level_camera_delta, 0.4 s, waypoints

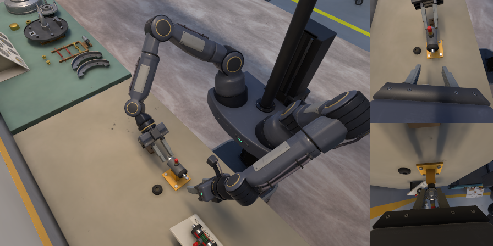R -49 856 507, 56 50 -66, 76 1 65, 28. L 64 814 369, -46 79 40, 82 21 53, 55. Base. Camera 946, 2 79 62, 100 -2 0

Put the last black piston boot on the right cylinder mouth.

R477490517481473532534 L500500500 B500500500
